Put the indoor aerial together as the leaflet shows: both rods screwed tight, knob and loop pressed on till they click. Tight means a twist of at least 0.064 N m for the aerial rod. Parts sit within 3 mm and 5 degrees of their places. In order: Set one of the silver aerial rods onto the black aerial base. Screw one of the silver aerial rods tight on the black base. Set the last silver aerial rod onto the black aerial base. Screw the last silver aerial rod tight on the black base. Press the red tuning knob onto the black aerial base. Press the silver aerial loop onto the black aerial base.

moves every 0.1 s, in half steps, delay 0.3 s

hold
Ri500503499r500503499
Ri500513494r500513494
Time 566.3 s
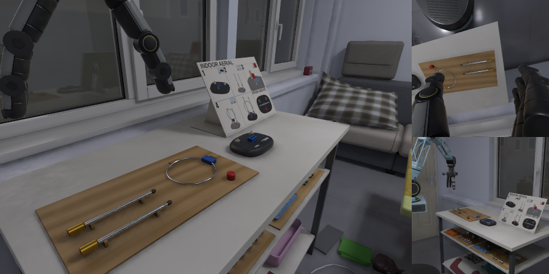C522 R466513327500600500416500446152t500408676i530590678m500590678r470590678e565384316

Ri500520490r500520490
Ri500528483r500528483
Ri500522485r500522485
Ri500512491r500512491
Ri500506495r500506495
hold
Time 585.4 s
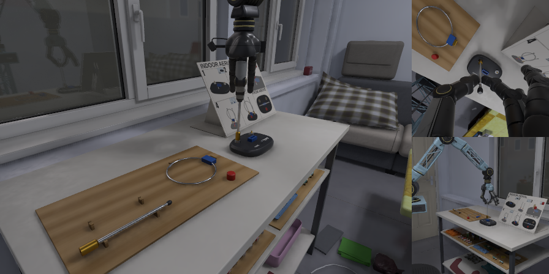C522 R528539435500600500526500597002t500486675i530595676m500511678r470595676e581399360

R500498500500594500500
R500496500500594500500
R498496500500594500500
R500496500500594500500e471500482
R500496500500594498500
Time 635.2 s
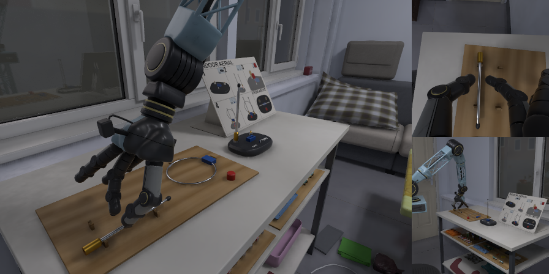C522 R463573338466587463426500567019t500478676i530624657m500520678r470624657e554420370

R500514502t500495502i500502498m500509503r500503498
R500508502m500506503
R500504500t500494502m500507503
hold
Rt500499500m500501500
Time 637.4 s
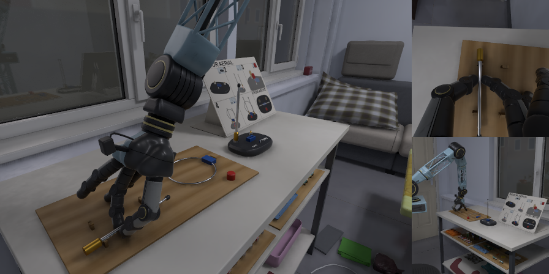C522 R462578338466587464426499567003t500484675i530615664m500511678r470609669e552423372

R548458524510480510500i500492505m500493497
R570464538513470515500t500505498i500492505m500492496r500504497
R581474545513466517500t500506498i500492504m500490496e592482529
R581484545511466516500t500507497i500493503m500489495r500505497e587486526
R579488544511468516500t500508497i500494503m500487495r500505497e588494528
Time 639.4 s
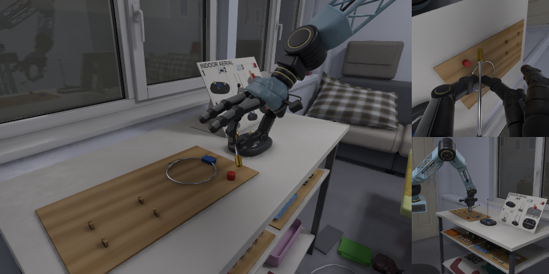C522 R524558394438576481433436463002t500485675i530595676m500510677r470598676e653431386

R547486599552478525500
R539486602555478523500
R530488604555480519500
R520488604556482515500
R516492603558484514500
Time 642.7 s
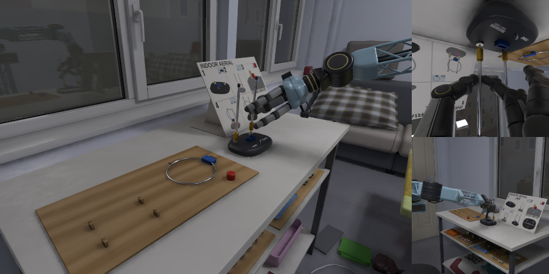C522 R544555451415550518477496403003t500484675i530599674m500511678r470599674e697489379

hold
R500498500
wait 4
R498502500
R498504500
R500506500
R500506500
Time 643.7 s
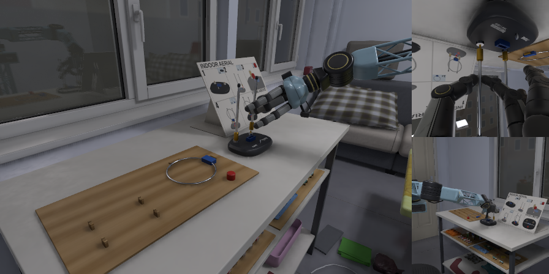C522 R544555452415550518477496403003t500484675i530599674m500511678r470599674e697489379

R500506500
R500506500
R500506498
hold
hold
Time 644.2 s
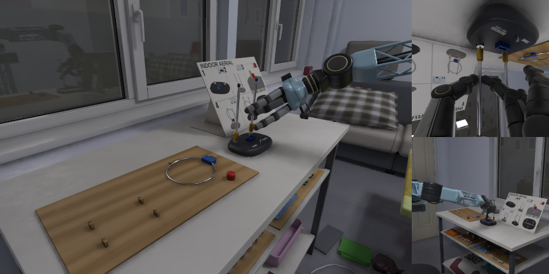C522 R544557452415550518477496403003t500484675i530599674m500511678r470599674e697490379

hold
R500500500t500503499m500495498
Rt500501500m500498500
Rt500499500m500501500
R500498500500498500500
R498492502500492500500t500499500
R500484502500488498500t500499500m500501500
R500472502500492492500t500497500m500503500
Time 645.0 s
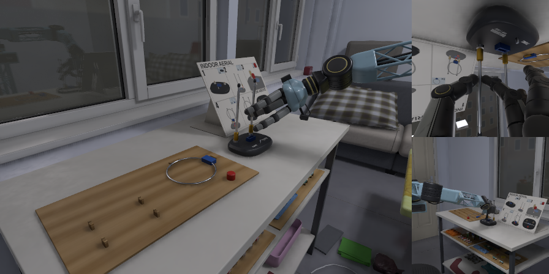C522 R544558452415550518477496403005t500484676i530599674m500512679r470599674e697491379

R498460502499498485500t500493500i500508495m500508500r500509495
R496460499496500477500t500494500i500516490m500508499r500515491e464386515
R498466500494502470500t500496500i500516490m500506500r500516490e452376515
R496468501495502466500t500499500i500514490m500502500r500514490e442382515
R494468501494504458500i500511492r500511492e427386518
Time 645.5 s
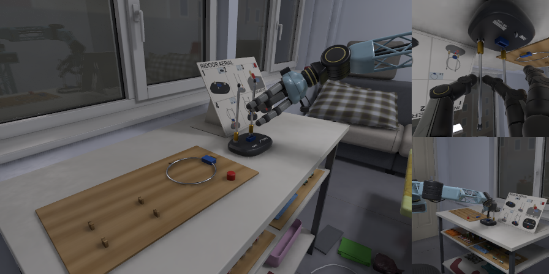C522 R544551452418557512483497402015t500479676i530603672m500517678r470603672e692479381

R494468501494504450500i500508494r500509493e414398524
R491464502492504447500i500505496e402400523
R491460502492502447500e386396520
R491454502491502445500e374400516
R491446502490502447500
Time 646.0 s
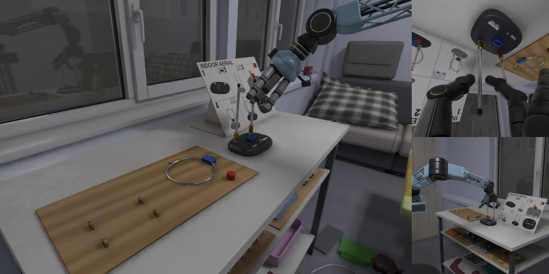C522 R543543452445583510479498402021t500477676i530624658m500521678r470623658e673450386

R491440502489506451500
R492446500490516459500
R492460498490530469500
R496478499494544480500
R500490502496556491500e461476492
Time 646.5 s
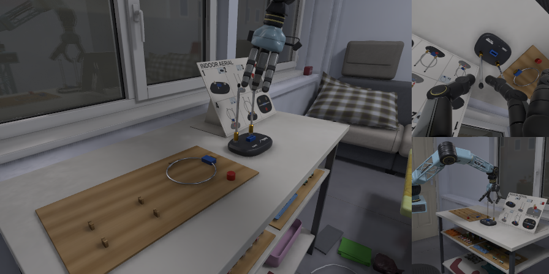C522 R543531452484599504476500403021t500477676i530624657m500521678r470624657e647432389

R500496500499562496500e475480491
R502498500500564498500
R500500500500564500500
R498500500500564500500
R500504500500562500500
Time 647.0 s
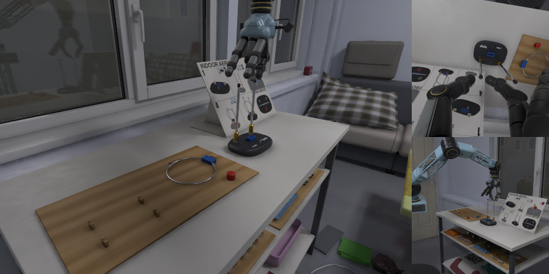C522 R542525452500600500432500426021t500477676i530624657m500521678r470624657e631422386

R500508500500556500500e485488491
R500520500500544500500e490498500
R502534502500530500500
R500542500500516500500
R500544498
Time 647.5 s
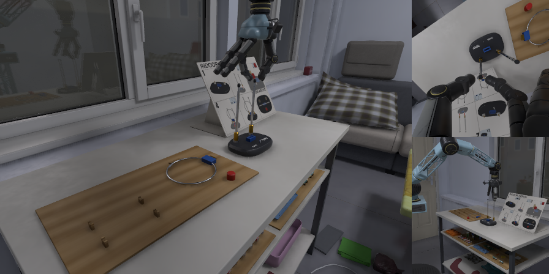C522 R542527452500600500403500475021t500477676i530624657m500521678r470624657e625417384

R500534498
R500520500
R500506500
hold
hold
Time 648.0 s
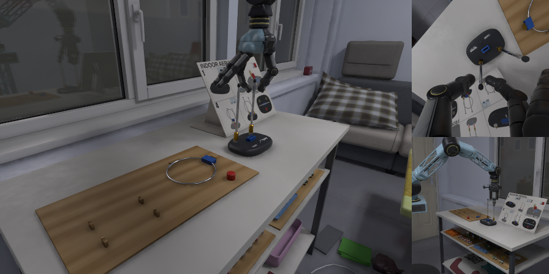C522 R542536452500600500401500486021t500477676i530624657m500521678r470624657e624420386

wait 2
Rt500502500m500497500
R498500498t500505500m500495500
Rm500495500
R498500500500502500500t500505500m500495500
Rt500505500m500495500
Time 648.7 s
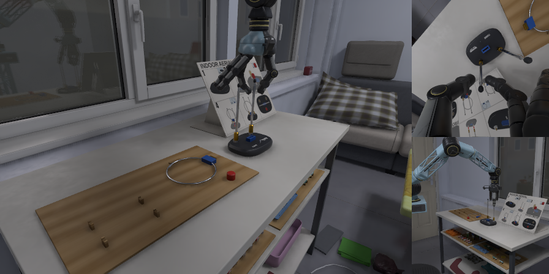C522 R542537452500600500401500485019t500477676i530624657m500520678r470624657e624420387

Rt500505500m500495500
Rt500505500m500495500
Rt500501500m500498499
Rt500504498i500499501m500491496r500498502
Rt500509495i500495504m500484492r500493506
R500500500500504500500t500513494i500491508m500480490
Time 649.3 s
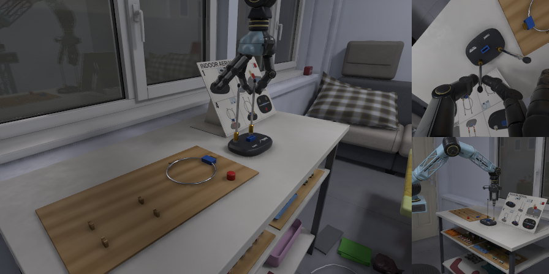C522 R541537452500600500401500486005t500485676i530624657m500513679r470624657e624420387

R500498500500528500500r500492506
R500498500502558500500i500492506r500492506e484484489
R500498498502578500500i500492506r500492506
R500498498500586500500i500492505r500492505
R500498500500590500500i500493505r500492505
R500498500500592500500i500495503r500493504e469478482
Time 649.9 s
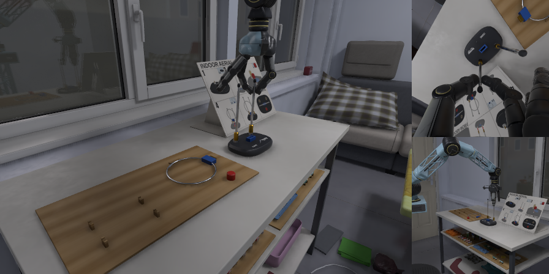C522 R541538452500600500401500516002t500486675i530614666m500511677r470614666e620417384

R500498498500590500500i500495503r500492504
R502498498500590500500i500499501
R500498498502590500500i500498501r500494503
R500498498500592500500r500494503e467482481
R500498498500594500500i500500499
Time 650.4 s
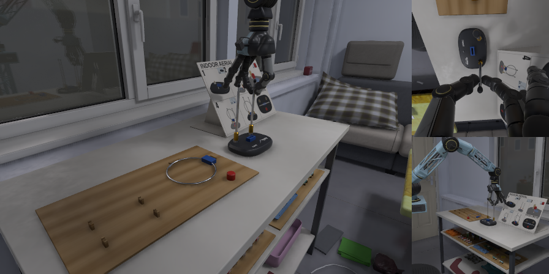C522 R541538452500600500441500581002t500486675i530605672m500511677r470603672e612412380

R500498500500594500500i500499500
R498496498500594500500i500497501e467486483
R498498498500594500500i500494503
R500498498502594498500
R498498498502594498500i500495502e465488481
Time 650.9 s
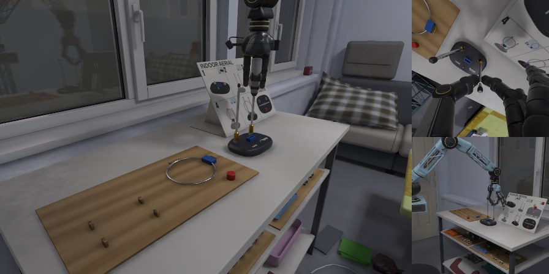C522 R542538452500600500534500594002t500486675i530603673m500511677r470595676e601406374

R498498498500596500500
R500498500500596500500
R498498500500594500500
R498496498502594500500e469494484
R500498500500594500500
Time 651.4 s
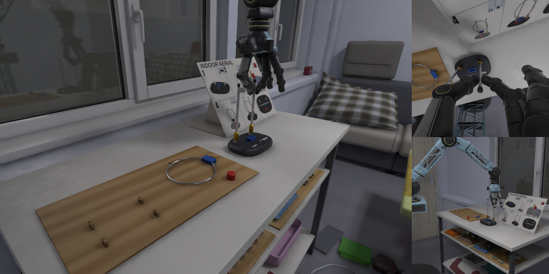C522 R542538452500600500595500530002t500486675i530596676m500511677r470595676e590404370

R498498500500594500500
R496498499500592500500
R498496498500584498500
R500498500500570498500e478498489
R500498500500540500500
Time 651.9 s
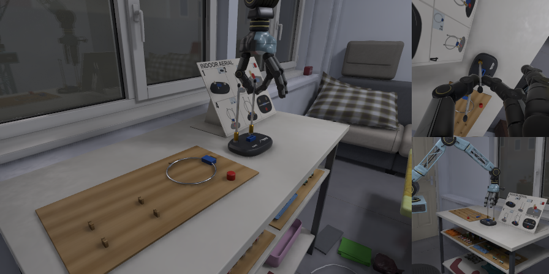C522 R541538452500600500583500444002t500486675i530595676m500511677r470595676e581403365

hold
hold
hold
R500498500502470500500t500509496i500499500m500485494e491498494
R500498500500440500500t500503499i500499500m500495498
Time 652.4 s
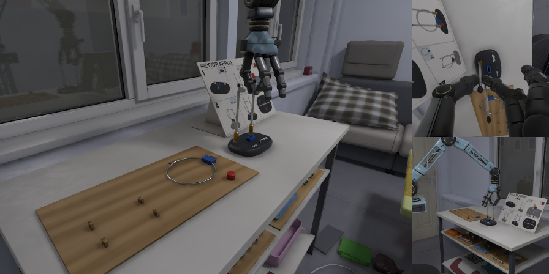C522 R541538452500600500553500415002t500486675i530595676m500511677r470595676e578403364

R498496498500420500500t500499500i500501500m500501500
R502498500500408500500i500501500
R500498498500404500500t500499500
R500500498500406500500t500499500m500500499
R500500500500406500500t500498499m500501499e538504516
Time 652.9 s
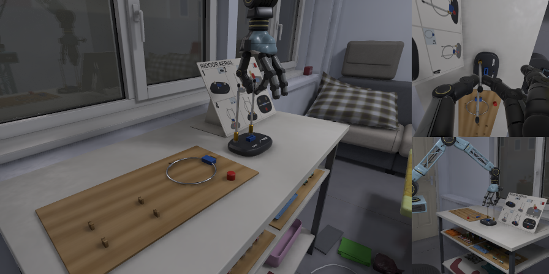C522 R541538452500600500581500441004t500485675i530595676m500513678r470595676e579403365

R500500500500406500500
R500500500500406500500t500499500m500501500
R500500500498406500500
R500500500498406500500e541510520
R500500500500406502500t500501500
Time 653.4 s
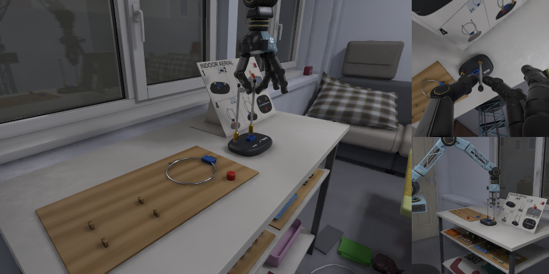C522 R541538452500600500596500528008t500483675i530596676m500514677r470595676e588403368

R502500500500406502500m500499500
R500500500498404500500
R500500500498404500500
R500500500500406500500e541514520
R500500500500406500500
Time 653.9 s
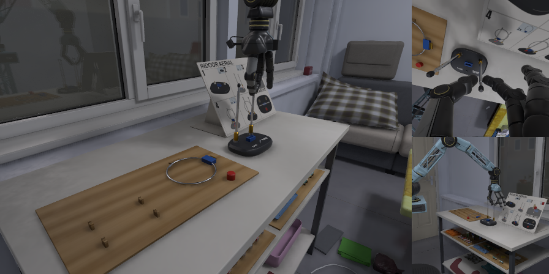C522 R541537452500600501537500593009t500483675i530596676m500515678r470595676e598405373

R502502500498406500500
R500500500498408500500
R500500500500410500500e539522520
R500500500500410500500
R502502500498410500500t500499500i500512494m500501500r500512494
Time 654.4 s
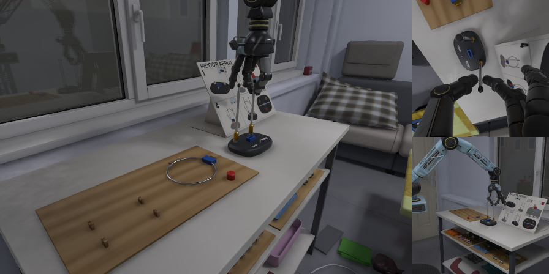C522 R541537452500600500449500586008t500483675i530596676m500515678r470595676e608409378

R500500500498412500500
R500500500500418500500i500511494r500511494e533524517
R500500500500432500500i500511493m500501500r500512492
R500500500500462500500i500513491r500514490
R498500500i500513490r500514490
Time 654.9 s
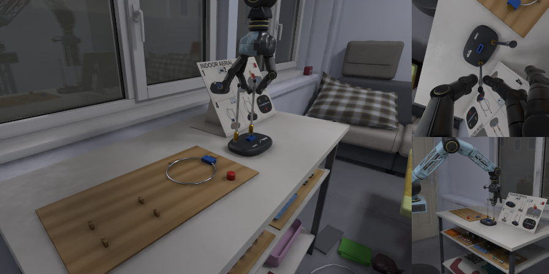C522 R541537452500600500400500510010t500482675i530606671m500515678r470605672e619416384

Ri500509492r500510492
Ri500506495
Rt500501501i500504497m500499501r500502498
Rt500504501m500496501
R498500500m500495500
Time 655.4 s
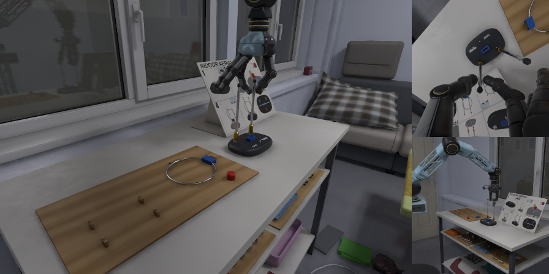C522 R541537452500600500401500485010t500482675i530621659m500516678r470622659e621418385

Rt500505500m500494500
Rt500500499m500494500
Rt500505498m500494497
R500500500500506500500t500510496i500496503m500487493r500499500
R500500500500532500500t500515494i500492507m500481490r500495504
R500500500500560500500i500492506r500493506
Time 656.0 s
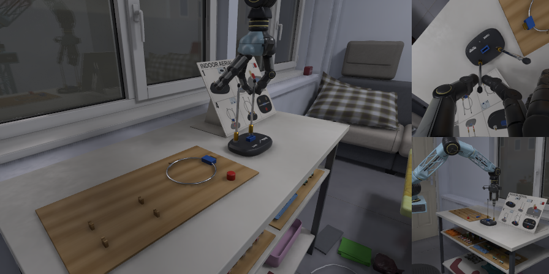C522 R541537452500600500401500486005t500484677i530625657m500512679r470621660e621418385

R498498500500580500500t500514494i500492506m500480491r500494504e472480486
R500498500500588500500i500492506r500495503
R500498500500590500500i500492505r500496503
R500498500500590500500i500492505r500492505
R500498500502592500500i500492505m500480490r500493504e469480482
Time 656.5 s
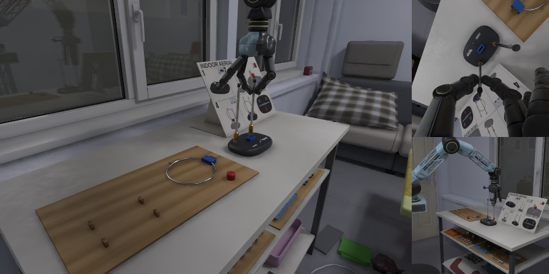C522 R541538452500600500406500534002t500486676i530614665m500511678r470611668e615413382

R500498498502594500500i500492505r500498501
R500498498500594500500i500492504r500497501
R500498500500594500500r500496502
R500498500500594500500
R500498498500594500500i500496502r500495502e469488484
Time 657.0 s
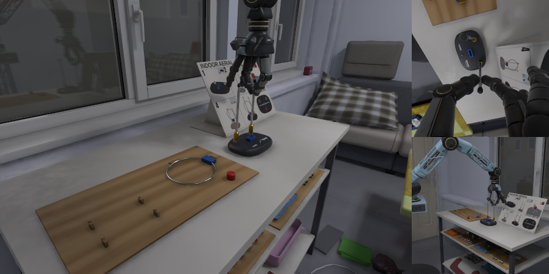C522 R541538452500600500458500591002t500486676i530604672m500511678r470604672e607409378

R500498498500594500500
R500498498500594500500
R498498498500594498500m500479490r500497501
R498498498500594498500e467492483
R498498498502594500500
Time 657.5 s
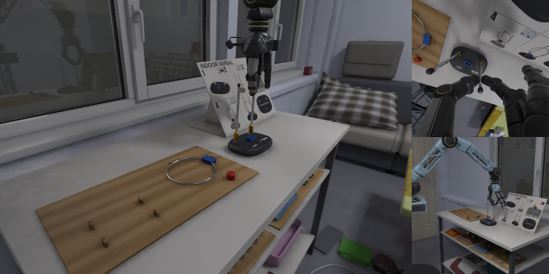C522 R541538452500600500546500589002t500486676i530596676m500512678r470597675e597405373

R500498498502596500500
R498498498500596500500
R498498498500594500500
R500500498500594500500e470498488
R498500498500594500500
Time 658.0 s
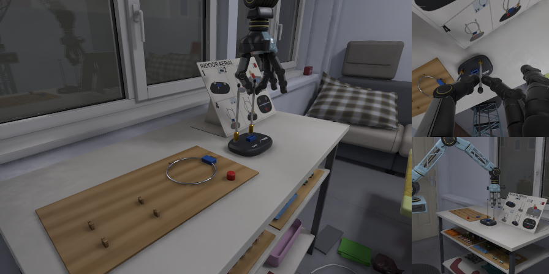C522 R541538452500600500600500509002t500486676i530595677m500512678r470595676e585403367

R498500500500590500500
R498498498500582500500
R498498498500564500500
R498500500500534498500
hold
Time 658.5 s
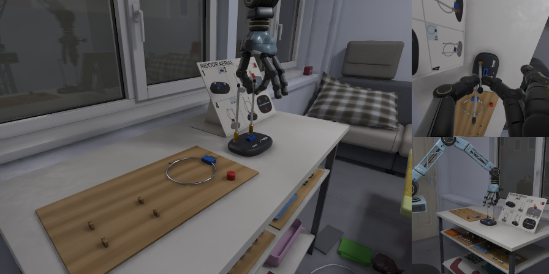C522 R541538452500600500576500435002t500486676i530595677m500512678r470595676e578403364

R498500500500500500500
R500498498
R500498498500490500500t500509496m500486494
R498498498500462500500t500502499m500497499e500500500
R498500498500436500500t500499500m500501500
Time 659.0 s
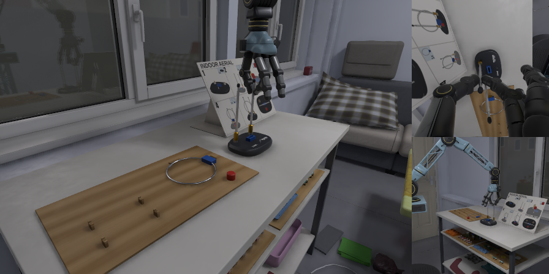C522 R541538452500600500552500415002t500486676i530595677m500511678r470595676e574403363

R498500498500418500500
R500500500500406500500t500499500m500501500
R502500500500404500500
R500500500498406500500t500496500m500503500
R500500500498406500500t500497500m500503499e539504518
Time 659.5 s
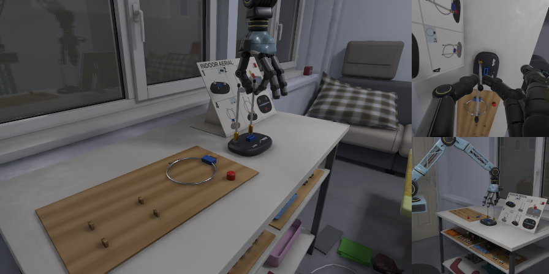C522 R541538452500600500583500444005t500485676i530595677m500513679r470595676e576403363

R500500500500404502500m500503499
R502500500500404502500
R500498500500406500500i500511494m500501500r500511494
R500500500500406500500i500517491m500499500r500520489
R500500500498406500500i500519489m500499500r500520488e541508520
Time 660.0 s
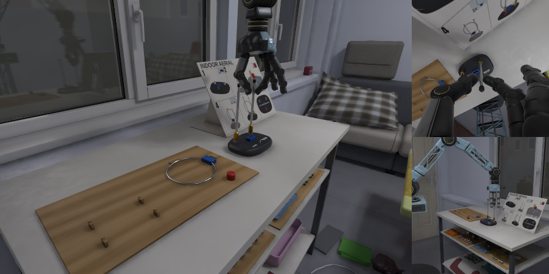C522 R541538452500600500595500532012t500482676i530595677m500517678r470595676e586403368

R500500500498406500500i500516489r500515490
R500500500500406500500i500512491r500511492
R500500498500406502500i500509492r500508494
R502500500498406500500i500506495r500505496
R502500502498406500500e541518520
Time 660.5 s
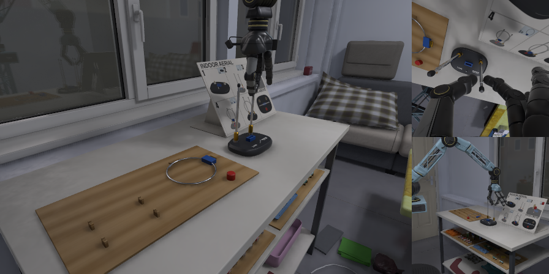C522 R541538452500600500533500594012t500481676i530614665m500517678r470615664e595405372

R498500500500406500500i500505496
R502500500500408500500i500502498
R500500500498410500500
R500502500498410500500i500502498e540522522
R500500500500410500500r500500499
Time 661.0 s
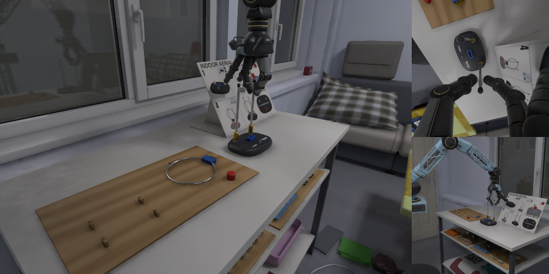C522 R541538452500600500446500584012t500481676i530624658m500517678r470624657e605408377

R500500500500414500500
R498500500500420500500r500501499
R500500500498438500500
R502500500498470500500
hold
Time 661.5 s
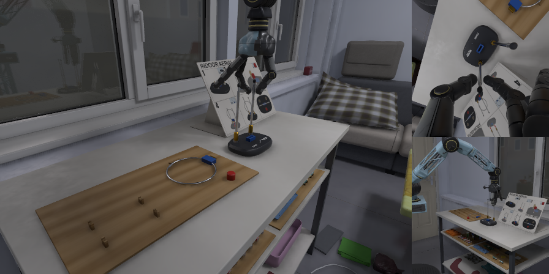C522 R541537452500600501400500507012t500481676i530623659m500517678r470624657e616414382

R498500498500500500500
R500500498
Rt500503500i500502498m500498500
R502500502t500506500m500496500
Rm500496500
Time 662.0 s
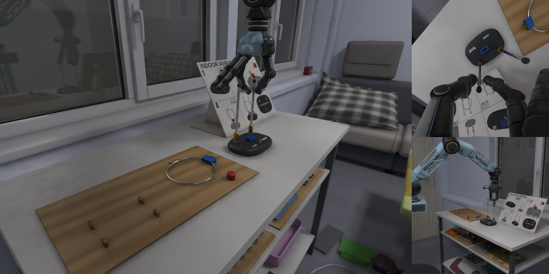C522 R541538452500600500401500485012t500481676i530623659m500517678r470625657e617416383

Rt500500499m500495500
Rt500499499m500495500
Rt500506498i500502498m500495498r500499501
R500500500500512500500t500512496i500499501m500489495r500494505e502500500
R500500500500538500500t500517494i500495504m500483491r500493506
R500500500500564500500i500492506m500482491r500493506
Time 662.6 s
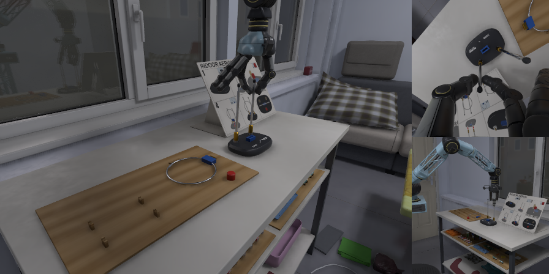C522 R541538452500600500401500486005t500483676i530622659m500512678r470625657e618416383

R498498500502582500500i500491507m500481491r500492506
R500498502502588500500i500492506r500492506e469480482
R500498500500590500500i500492505r500492506
R500498500500592500500r500492505
R500498500500592500500i500495503r500492505
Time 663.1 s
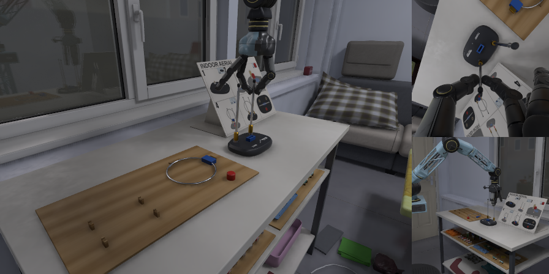C522 R541538452500600500404500529002t500486676i530614665m500512678r470617664e613412381

R500498500500592500500i500493504r500494504e467484483
R500498500500594500500i500493504r500493504
R500498500502594500500i500495502r500496502
R500498500502594498500i500497501r500498501e467488481
R500498498500594500500i500497501r500498501
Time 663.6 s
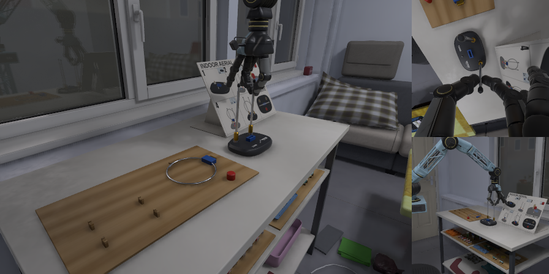C522 R541538452500600500461500592002t500487676i530605672m500512678r470605672e604408376

R500498500500594500500t500513494i500495502
R500498498500596500500
R500498500500596500500
R500498498500594500500
R500498498500594498500e468494485
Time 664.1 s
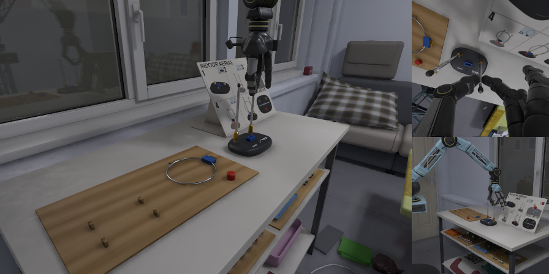C522 R541538452500600500549500587002t500487676i530597675m500512678r470600675e594405372

R500498498500594498500
R500498500500594500500
R498498498502594500500
R498498498502594500500
R498498498500594500500e468500485
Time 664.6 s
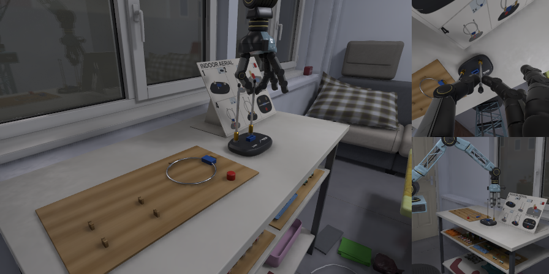C522 R541538452500600500599500515002t500487676i530594676m500512678r470599675e584403367

R500500500500590500500
R500500500500580500500
R498498498500558500500
R498498498500528498500m500480490r500499500
hold
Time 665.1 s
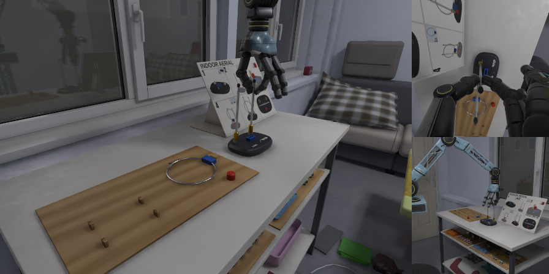C522 R541538452500600500573500432002t500487676i530594676m500512678r470599675e575403363

hold
Rr500497501
R498500500500486500500t500507497m500489495r500499501
R498500500500458500500t500501500m500499500r500501500
R500500500500430500500t500499500m500501500e532498513
